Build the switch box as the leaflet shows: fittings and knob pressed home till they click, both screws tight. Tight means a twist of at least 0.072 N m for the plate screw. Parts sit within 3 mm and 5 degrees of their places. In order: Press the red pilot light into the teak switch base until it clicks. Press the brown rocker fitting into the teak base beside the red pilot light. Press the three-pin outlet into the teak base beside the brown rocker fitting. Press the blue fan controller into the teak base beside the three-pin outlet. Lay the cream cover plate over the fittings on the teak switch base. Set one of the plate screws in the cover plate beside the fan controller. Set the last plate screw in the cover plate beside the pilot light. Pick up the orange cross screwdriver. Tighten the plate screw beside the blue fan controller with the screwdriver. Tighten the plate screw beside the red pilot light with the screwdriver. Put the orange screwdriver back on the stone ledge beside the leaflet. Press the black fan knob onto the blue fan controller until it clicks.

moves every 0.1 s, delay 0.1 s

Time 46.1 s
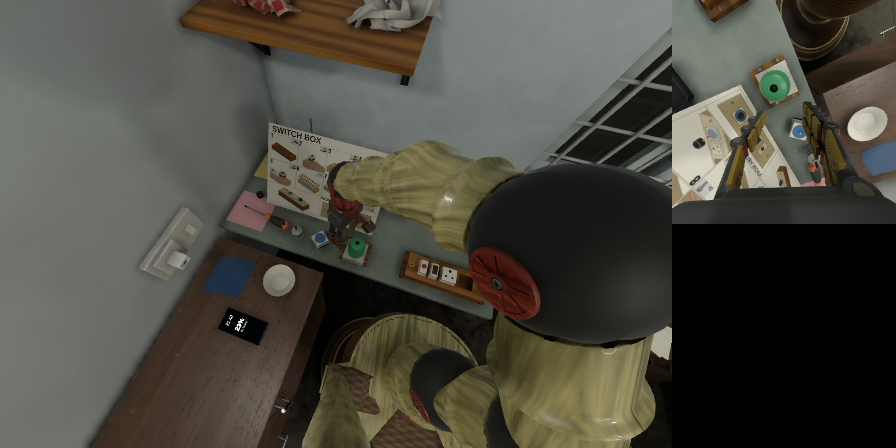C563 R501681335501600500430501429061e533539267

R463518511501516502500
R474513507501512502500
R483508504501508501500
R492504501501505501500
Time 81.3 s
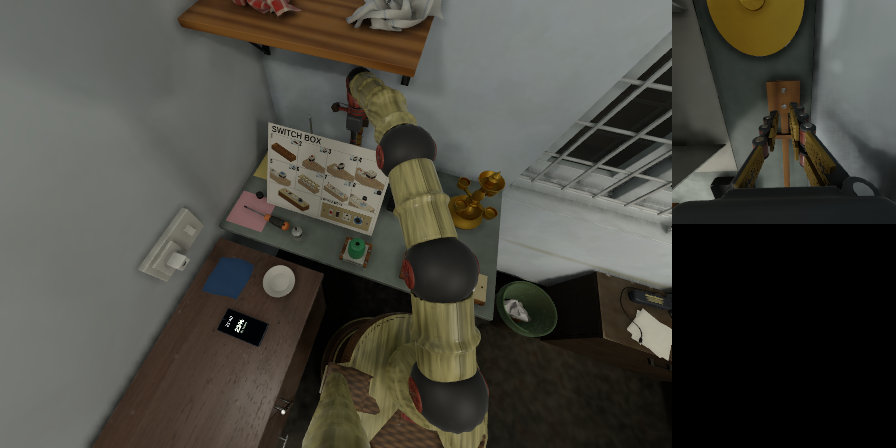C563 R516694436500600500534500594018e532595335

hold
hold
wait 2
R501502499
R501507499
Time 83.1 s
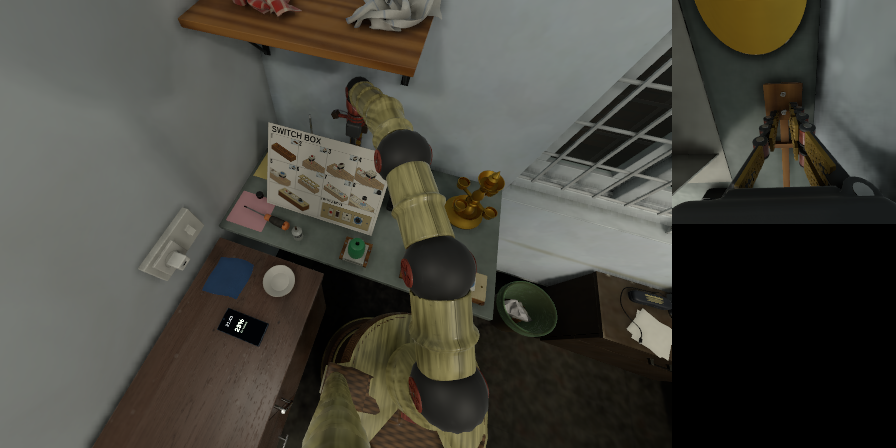C563 R516702436499600500534500594015e532599337

hold
hold
hold
hold
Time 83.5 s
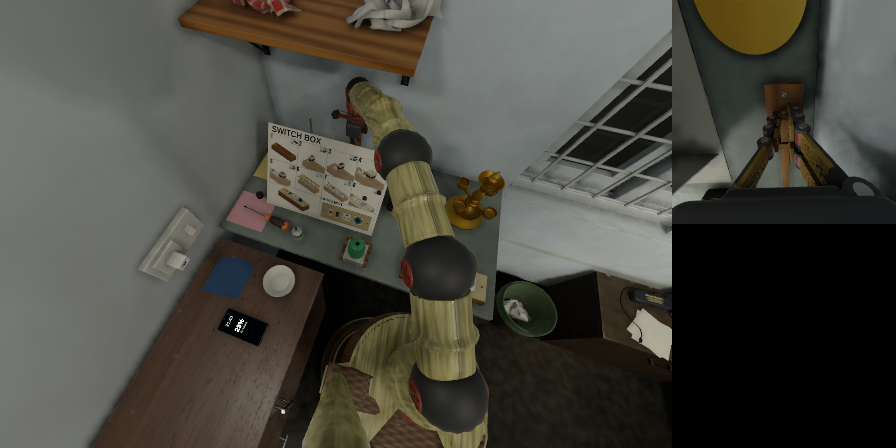C563 R516702436500600500533500594008e532599337

hold
hold
hold
hold
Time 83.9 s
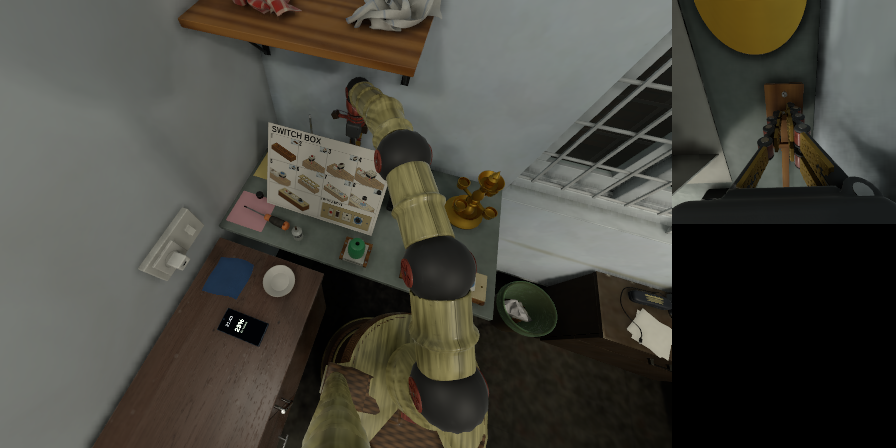C563 R516702436500600500533500594007e532599337

R501495498
R501489498
R501482497
R502479494
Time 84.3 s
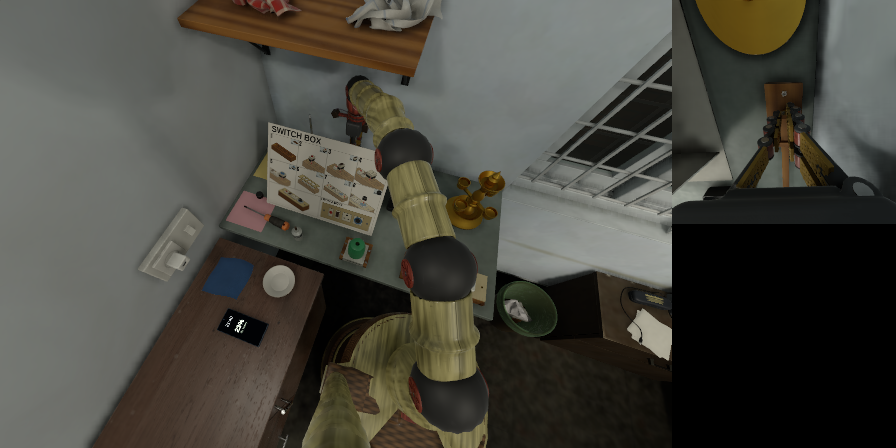C564 R516700436500600500534500594007e532598336

R504483484500501500500
R507488474500502500500
R511496462500503500500
R516501454500505500500
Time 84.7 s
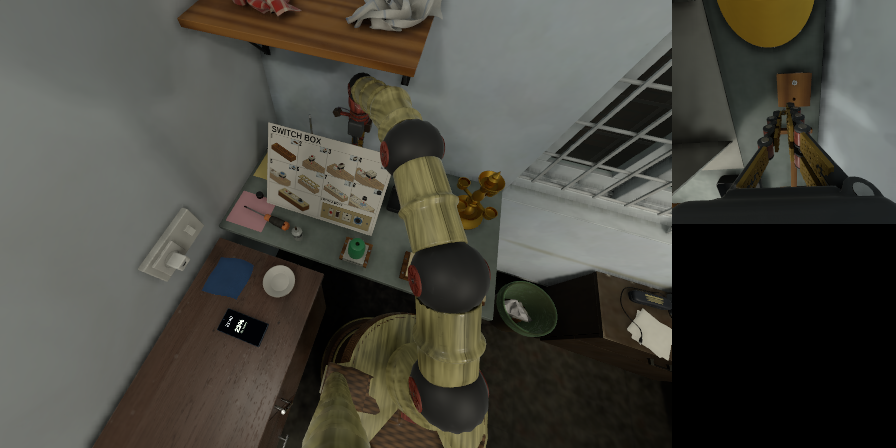C563 R518694428500600501535499594007e533588331

R524505451499506500500
R530504455499507501500
R537501460499509501500
R542498465499510500500
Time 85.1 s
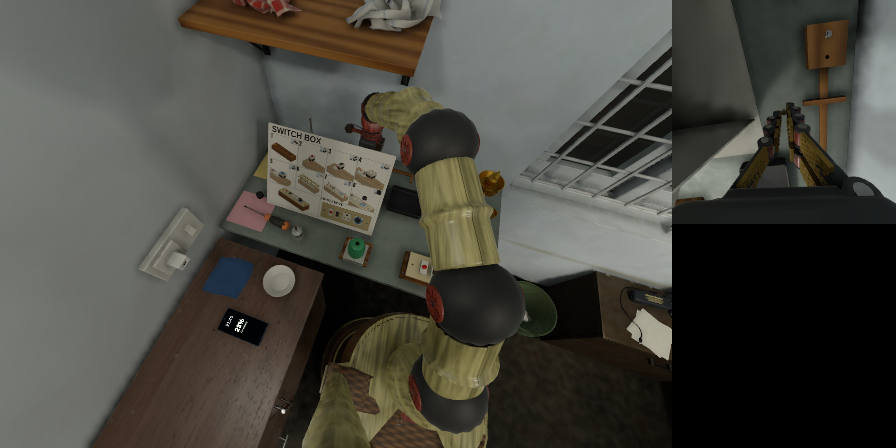C563 R528697410499600501544499590007e538574320

R546493469499511499500
R548490472499512499500
R547487472499512500500
R546487470499512500500
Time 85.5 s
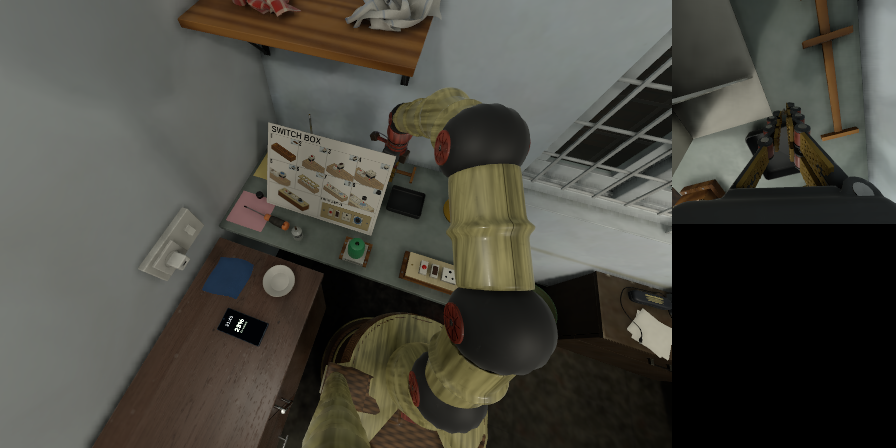C563 R547694397499600501559500581007e546565311

R544485467500512500500
R541486463500512499500
R537486459499511499500
R534487457499509499500
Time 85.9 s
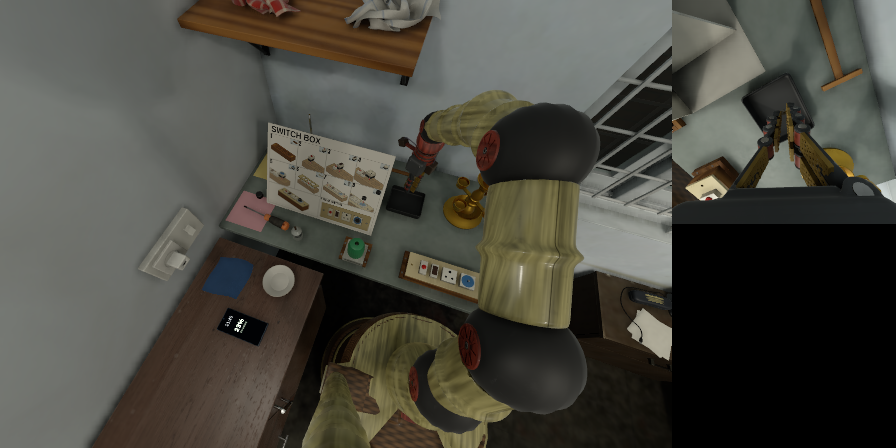C563 R565690383499600501572500569007e554557301

R532488454499508500500
R530489453499508500500
R529489452499508500500
R528490451499507499500
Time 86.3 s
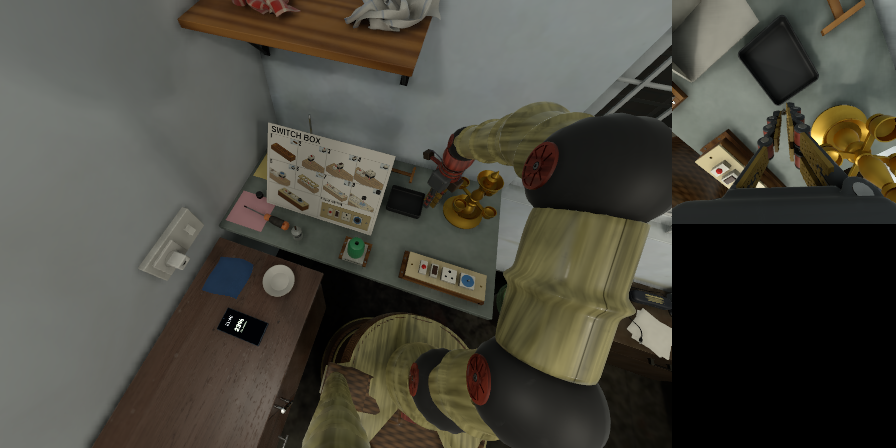C563 R578685364499600501580500560007e559549287

R528491451499507499500
R528491451499507500500
R528492451499507500500
R527494451499507499500
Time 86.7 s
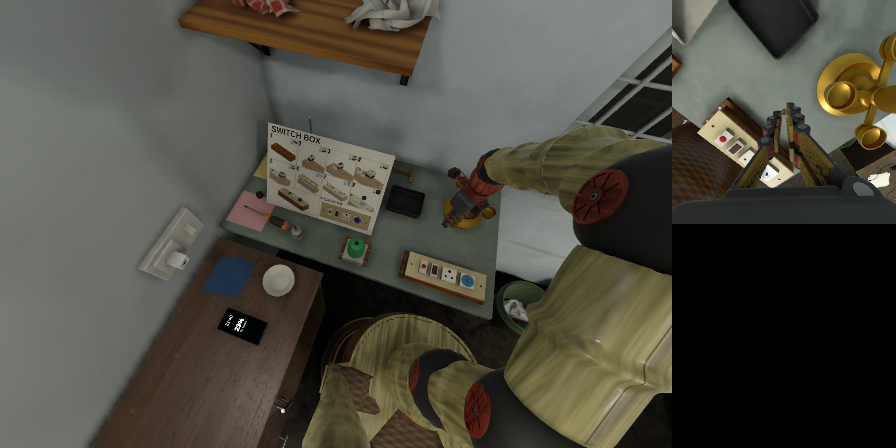C563 R590682343499600502586500551007e561542273

R527496450499508499500
R527498450498509500500
R526500450498510500500
R524504450499511499500
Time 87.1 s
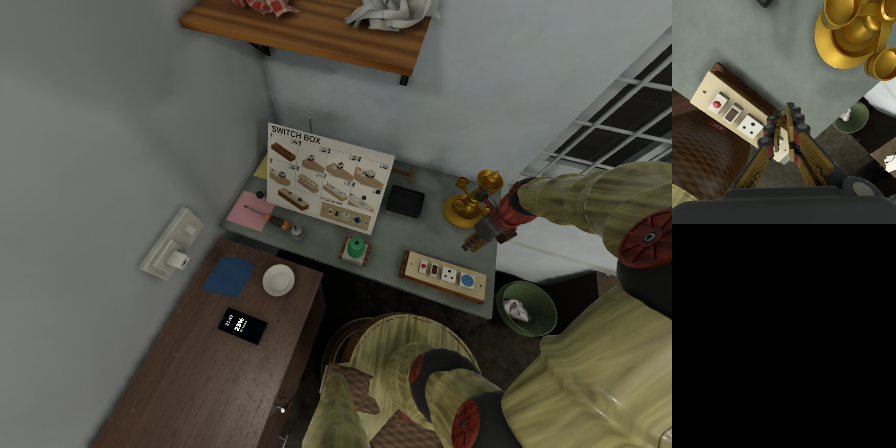C563 R601681323499600501592501539007e561539261

R521509450499511499500
R519513453499511499500
R515515462499509499500
R510516473499507499500
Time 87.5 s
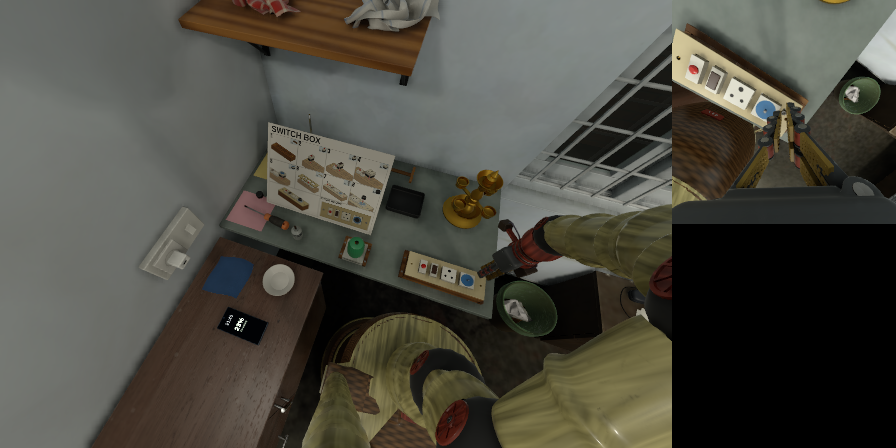C563 R609686303499600502597501524007e562538253

R505513484499504500500
R502508493499502500500
R501503498
R500500499
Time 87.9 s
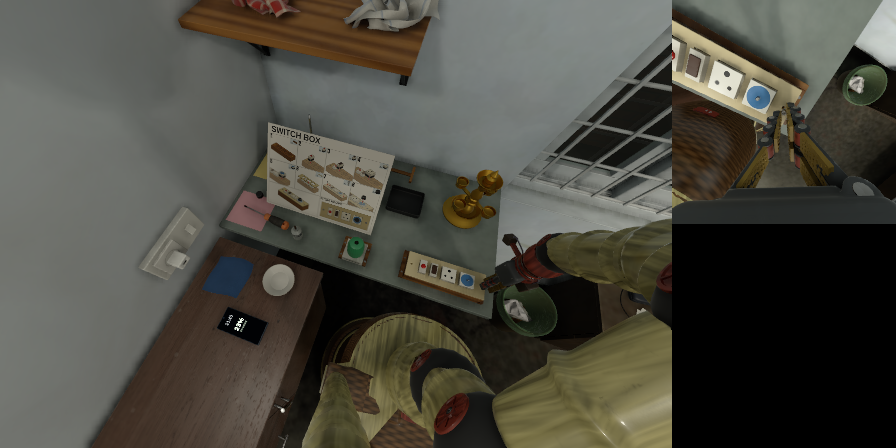C563 R611691297499600500598501518007e565540253

hold
hold
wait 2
R499499500
hold
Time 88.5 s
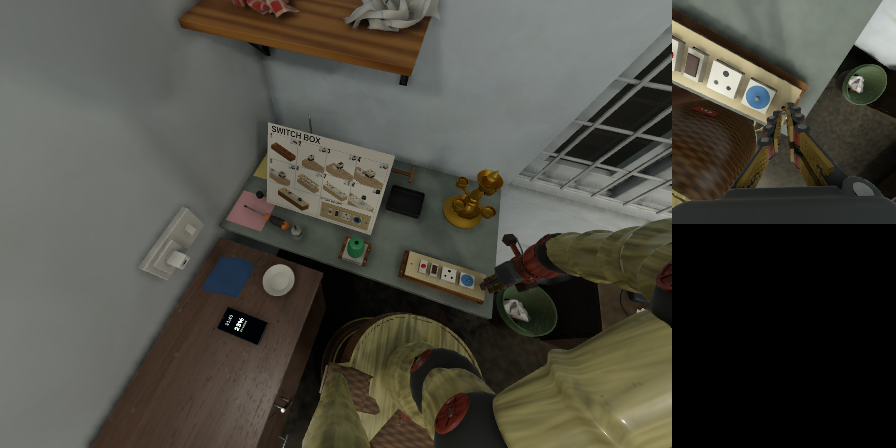C563 R611692297499600500598501518007e565540254

hold
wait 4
R499500500
R498500500500500499500
R499501500
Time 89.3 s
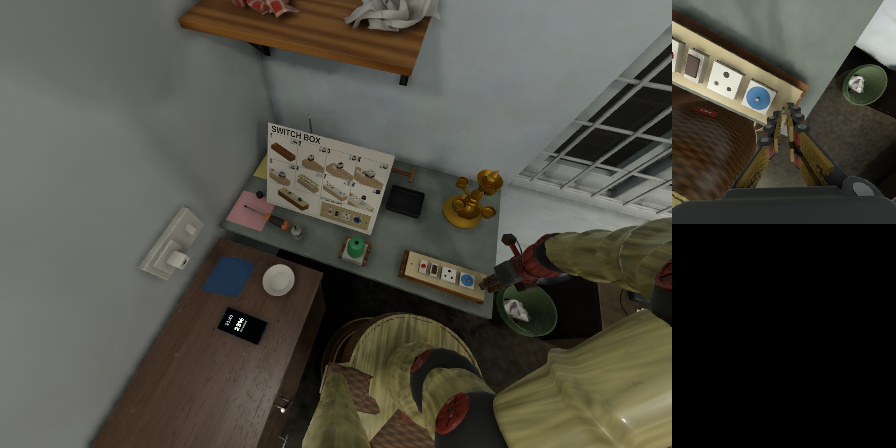C563 R611692297499600500598501518007e565540254

R499501499
R499502499
R500502499
R500502499
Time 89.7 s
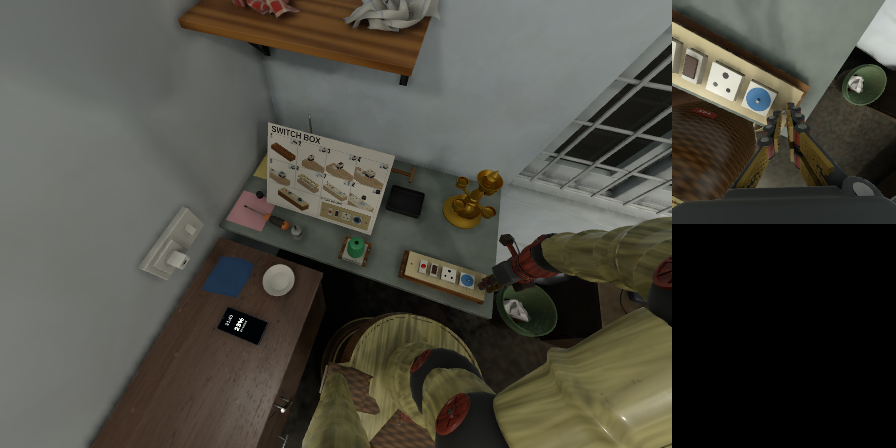C563 R611693297500600500598500518007e565540254

R500502499
R499501499
hold
hold
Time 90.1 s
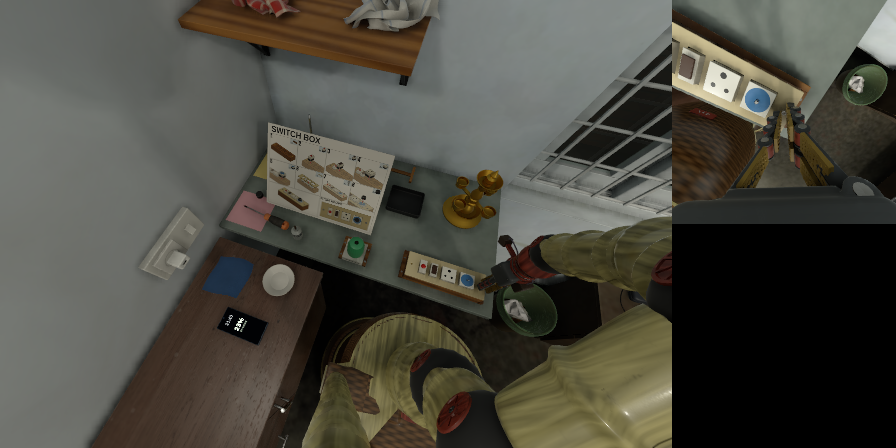C563 R611694297500600500598500518007e566541255

hold
R500500499
R500500499501500500510
R500500499
hold
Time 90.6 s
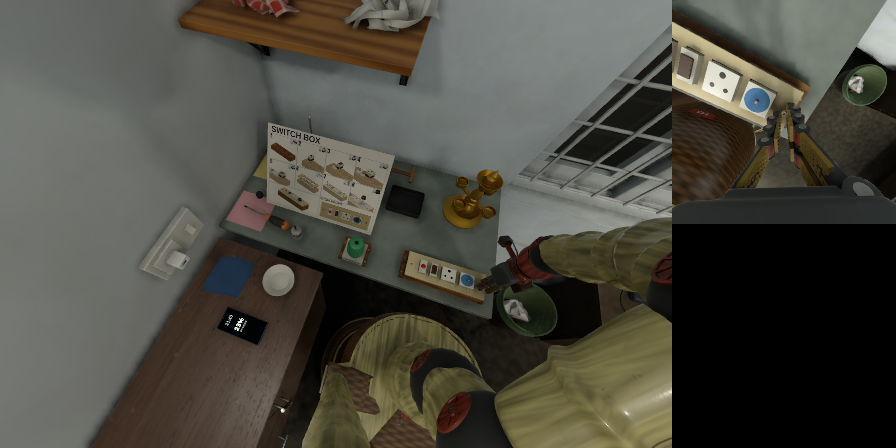C563 R611695297500600501598500518007e566541255

Re496508497
hold
hold
hold
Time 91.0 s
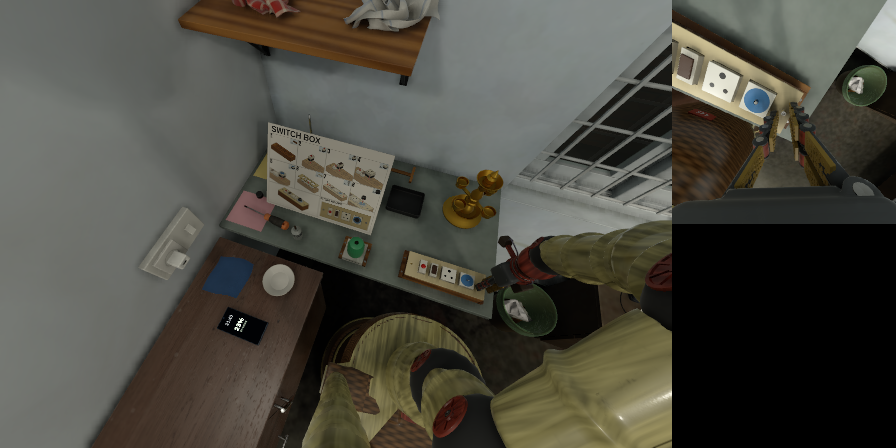C563 R611695297500600501598500518017e565542254

hold
R499493501
R498488504500499500500
R496483513500497500500
R494481522500496500500
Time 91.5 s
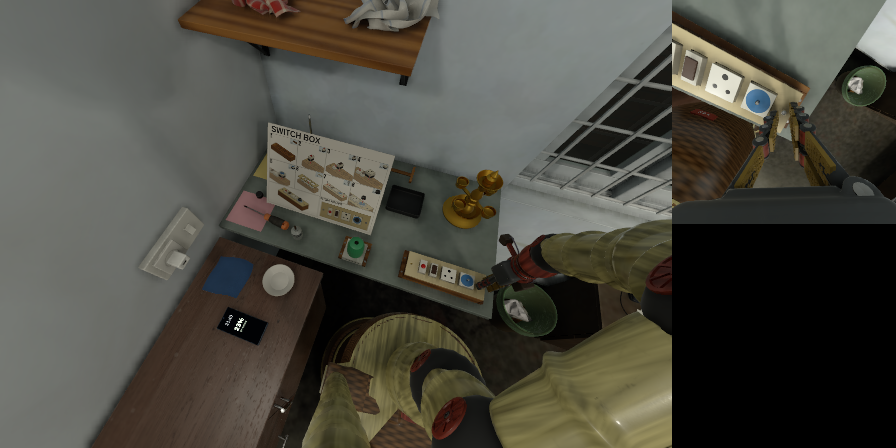C563 R611692298500600501598500519017e564541254

R489481534500494500500
R485485542500493500500
R479491546500493500500
R476495547500493501500
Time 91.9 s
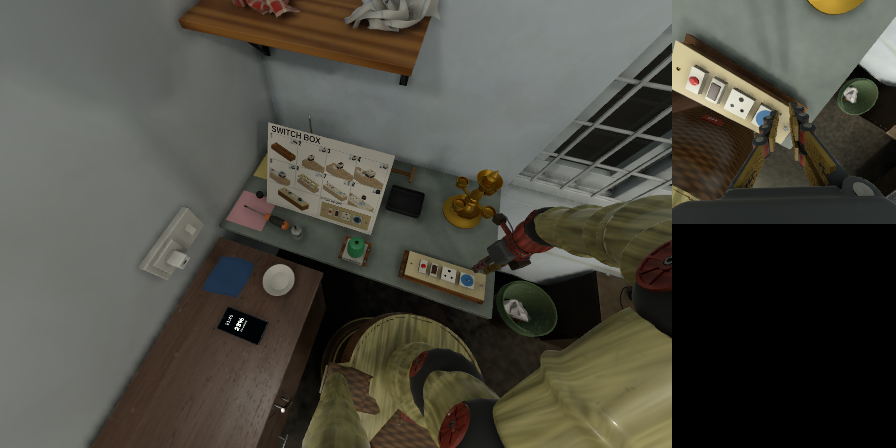C563 R606686312500600500596499527017e562540256

R474498546501493501500
R473501545501493501500
R472503545501493500500
R471505545501493500500
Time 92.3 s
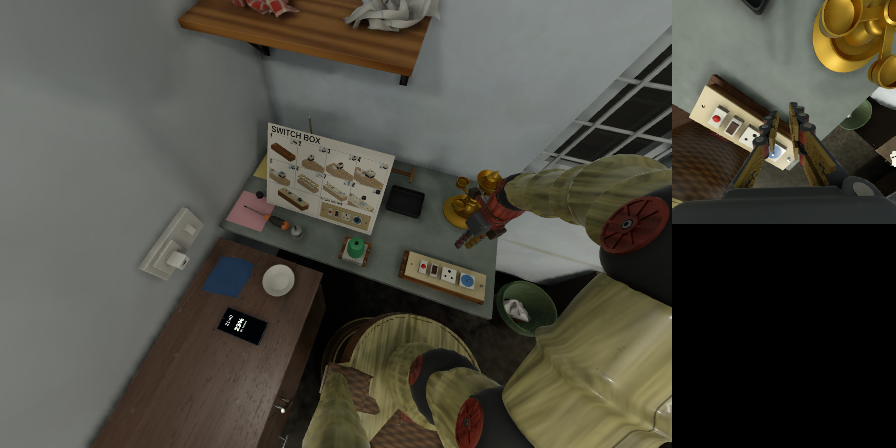C563 R596685332500600500593500536017e562542266

R471506545501493501500
R471507544501494501500
R471507544502493501500
R470507543502493501500
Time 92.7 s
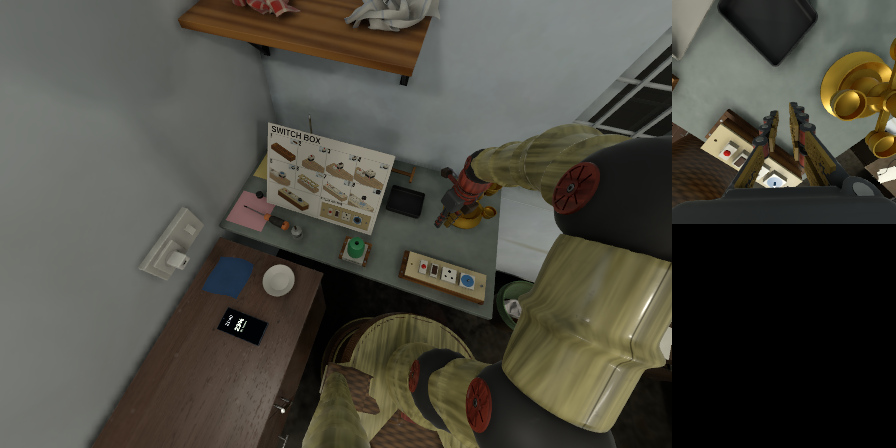C563 R584687351501600499589500546017e560546279

R470507543501493501500
R470508543501493501500
R470509543501492501500
R469509542501491500500
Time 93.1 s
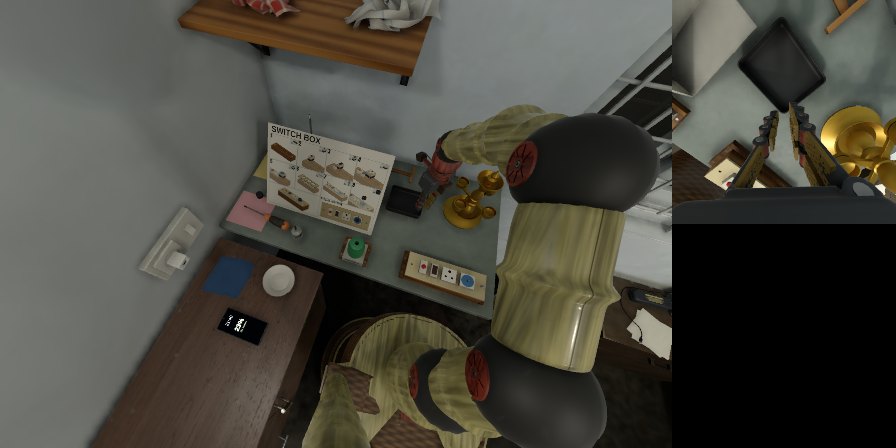C563 R572690367500600500584500553017e557552292

R468508541501491500500
R468507540501491501500
R467507540501490501500
R466507539501489501500
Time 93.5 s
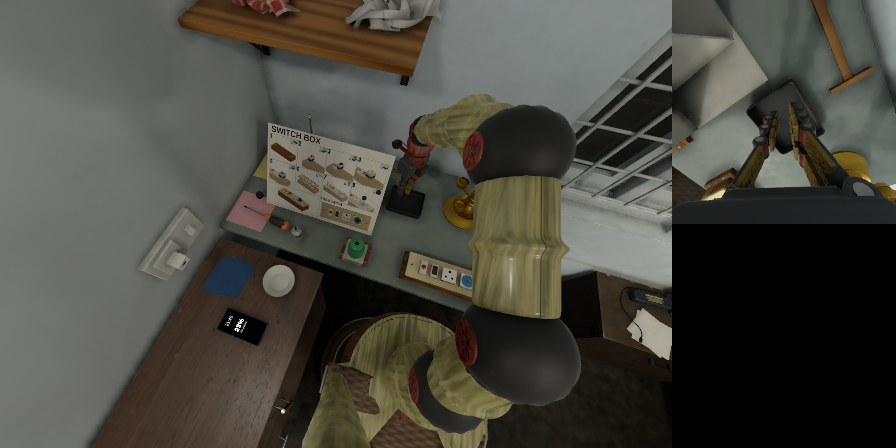C563 R557695387500600499576500565017e552560305

R465506538501489500500
R464504538501489500500
R463502538501488501500
R463501537501488501500
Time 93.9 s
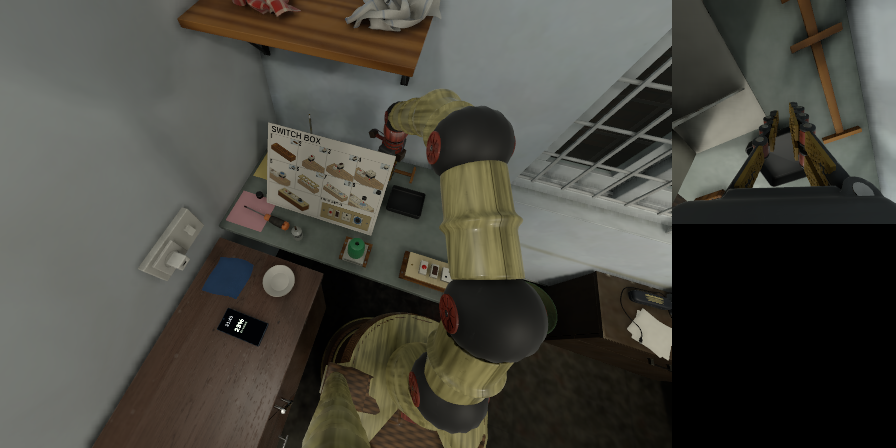C563 R542698404501600499564500576017e544570317

R463499537501488500500
R463496537501488500500
R463493537501488501500
R464492535501489501500
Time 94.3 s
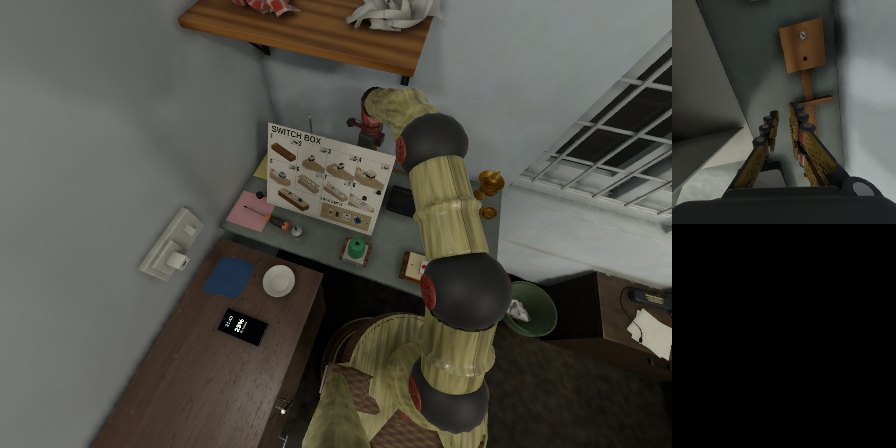C563 R526698420501600499550500587017e537582327

R469492532501491501500
R473492528501492500500
R481493520501494500500
R488494511
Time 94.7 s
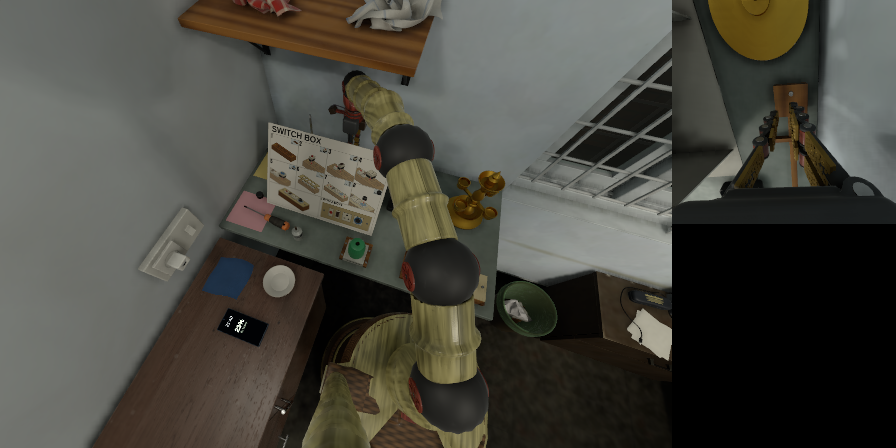C563 R512695435501600499537500593017e530595335

R496496504501499501500
hold
hold
R501498499501500500500
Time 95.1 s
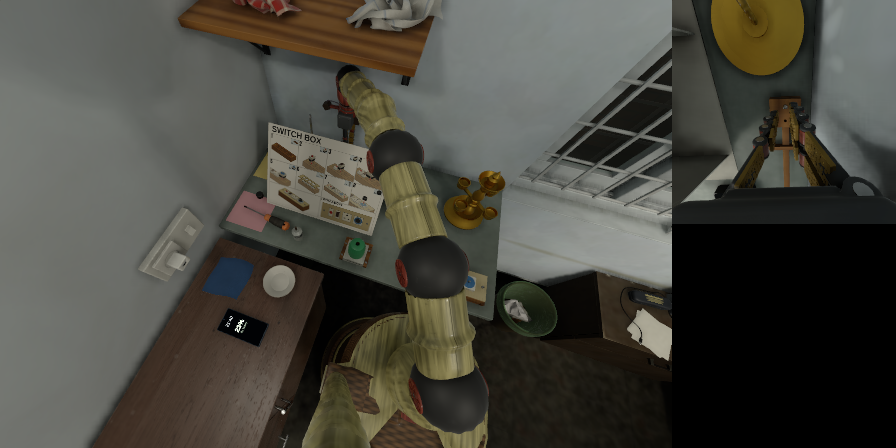C563 R509694438500600500534500594017e528600337

hold
hold
hold
hold
R502497497
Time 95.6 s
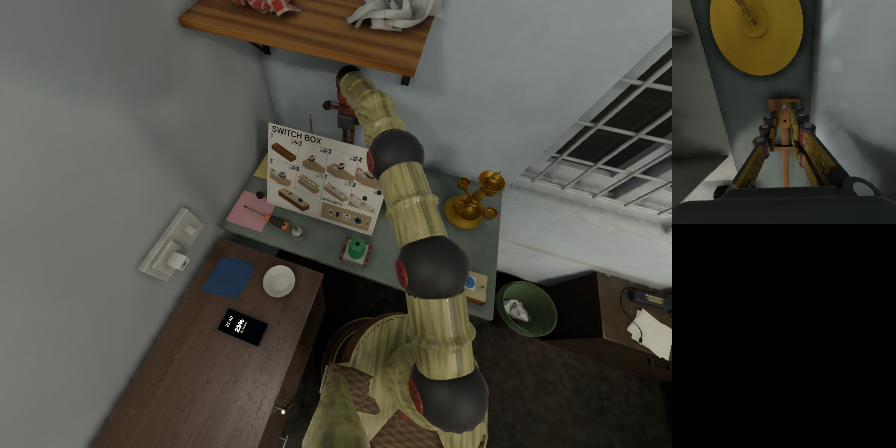C563 R509694438500600501534499594017e528599337

R502497496
hold
hold
hold
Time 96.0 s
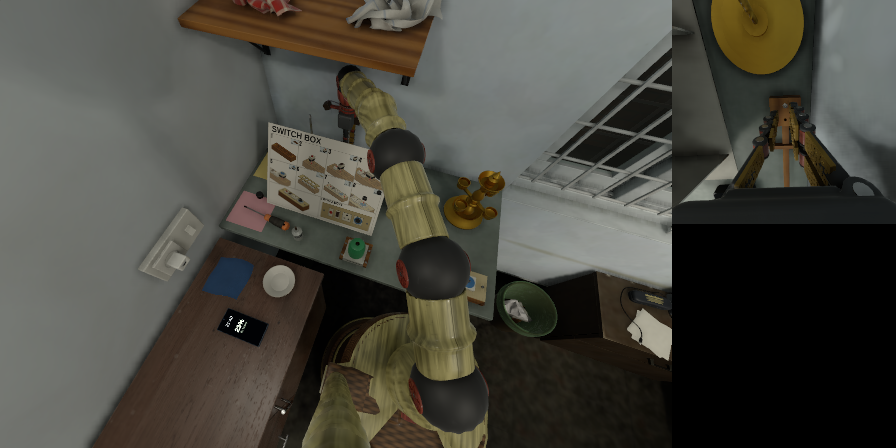C563 R509694438500600501534499594017e528598336

R501498498
hold
hold
R501503498
R501507499
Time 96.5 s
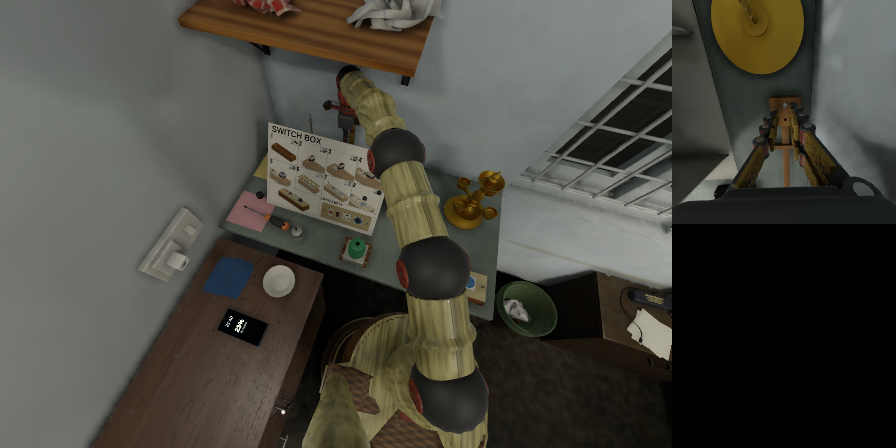C563 R509694438500600501534499594017e528598336

R501511500
R501510500
R502510499
R502508498
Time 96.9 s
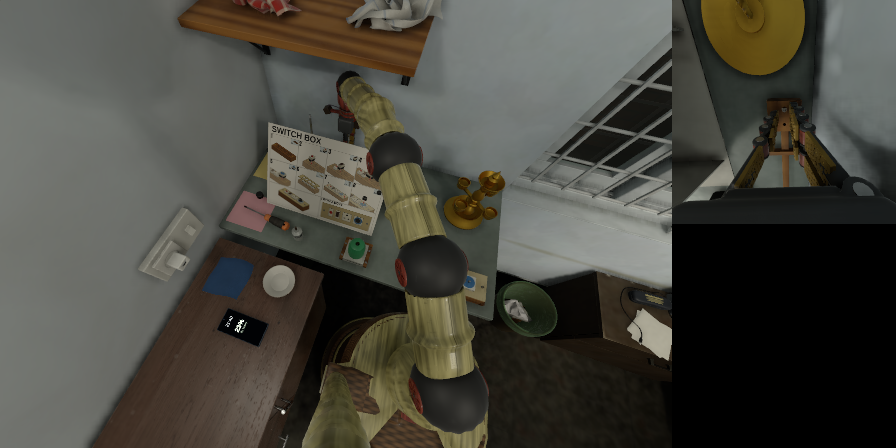C563 R509699438500600500534500594017e528602337

R501506498
R500503498
hold
hold
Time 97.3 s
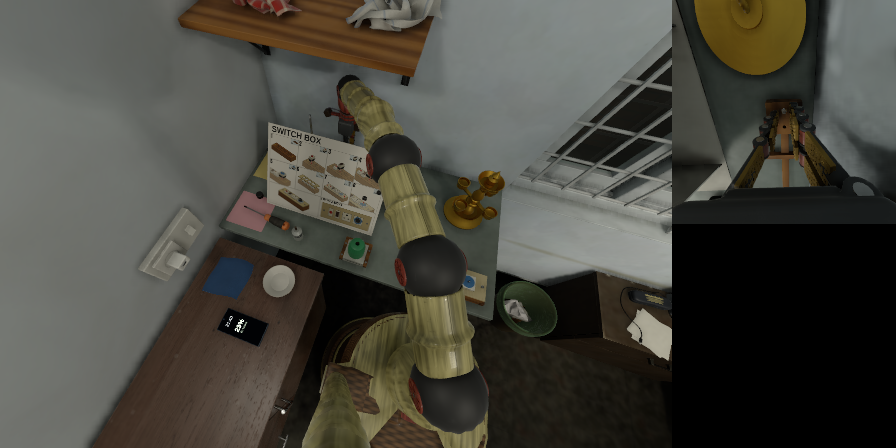C563 R509702439500600501534499594017e528603338

hold
R500501499500500500482
hold
R501501498
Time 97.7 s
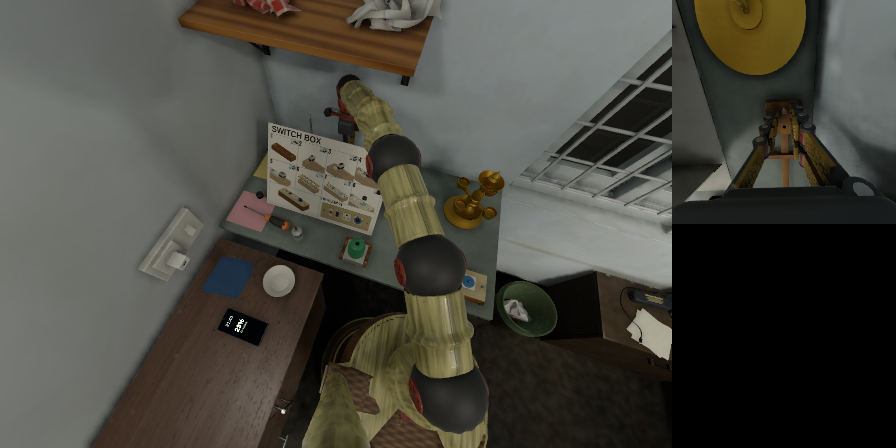C563 R509702439500600500534500594017e528604339

hold
hold
hold
hold
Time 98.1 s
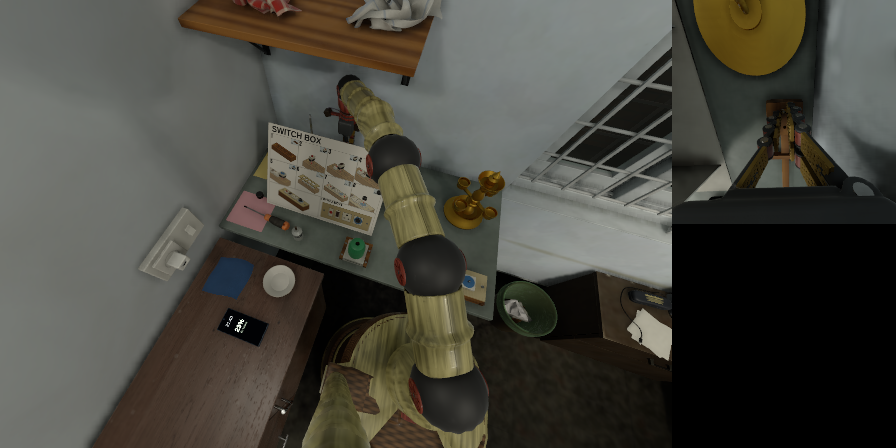C563 R509702439500600500534500594008e528604338

hold
hold
hold
hold
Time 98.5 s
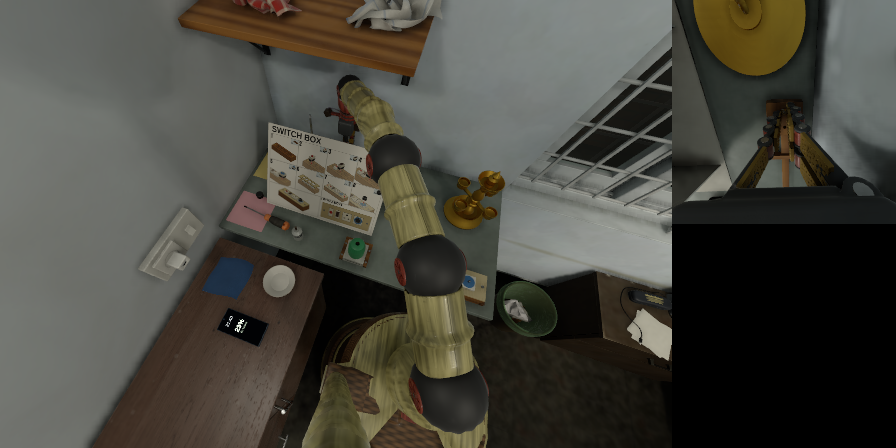C563 R509702439500600501534499594008e528604338

hold
R501495497
R501490497
R501483497
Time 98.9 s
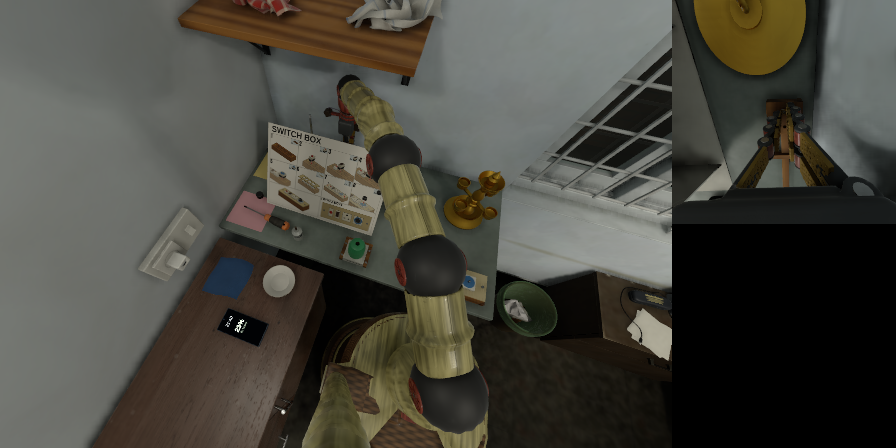C563 R509701438500600500534500594007e528603338

R502479495
R505481487500501500500
R509487477500502500500
R514493466500503500500
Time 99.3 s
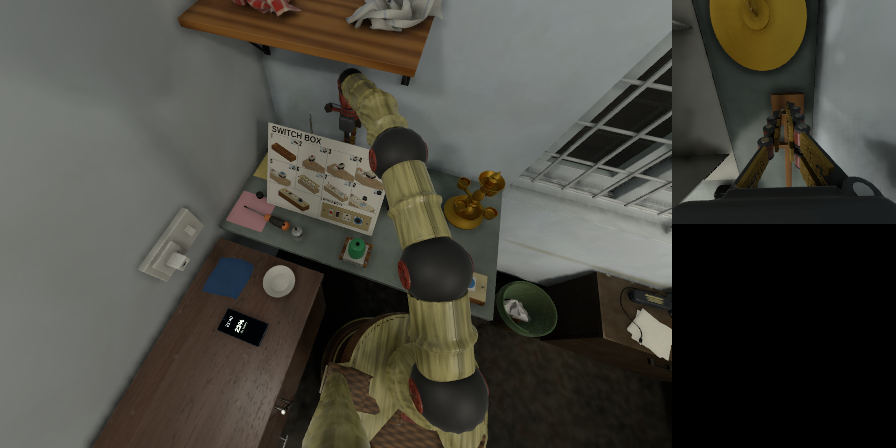C564 R511695435500600501535499594007e529597335

R519498458500504500500
R524502454500505501500
R528504454499505501500
R533504457499506500500
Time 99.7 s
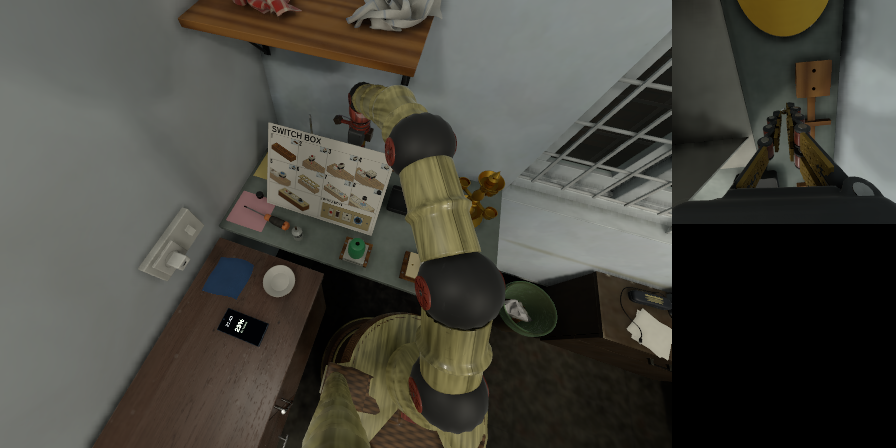C563 R519695418500600502540499591007e533580325

R537503462499508500500
R541498467499508500500
R545495470499508500500
R547491473499508499500
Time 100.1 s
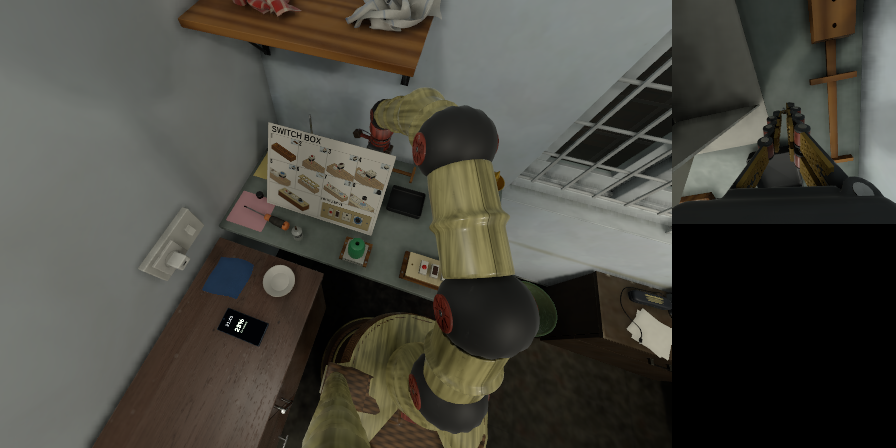C563 R535696403499600501550499587007e541569316

R547489474499508499500
R546486474499507499500
R544486472500505500500
R541485469500500500500
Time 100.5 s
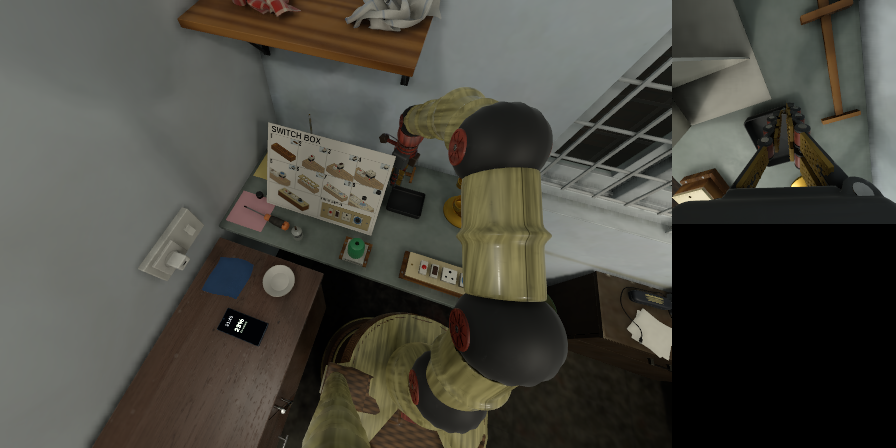C563 R554692392500600501559500580007e549562308

R537486463499496499500
R531488458499489499500
R524490455499482499500
R516491452499475499500
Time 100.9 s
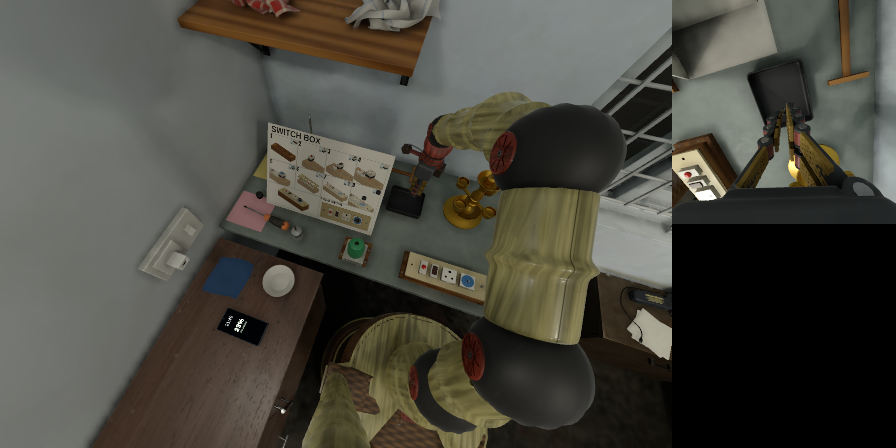C563 R569688377500600501551499586007e556553297

R510493451499470500500
R503495452499467500500
R498497454499465500500
R494497457499464499500
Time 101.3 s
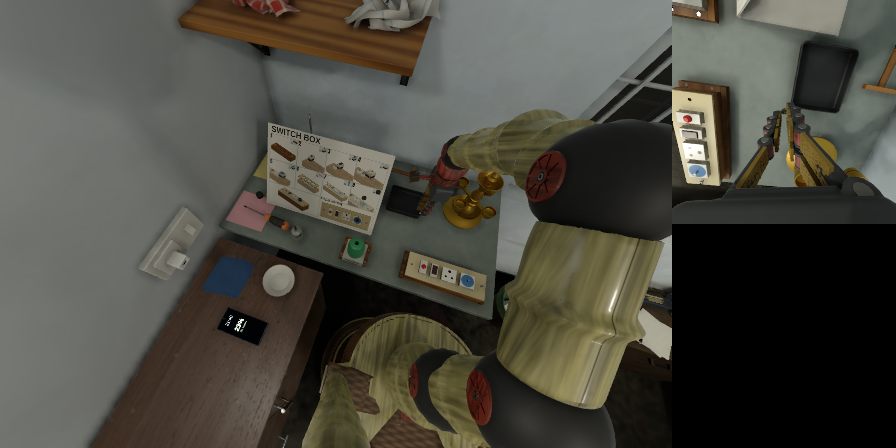C563 R572686357500600501509499600007e556546282

R492498458499463499500
R490499460499463500500
R490500461499464500500
R489500462499464500500
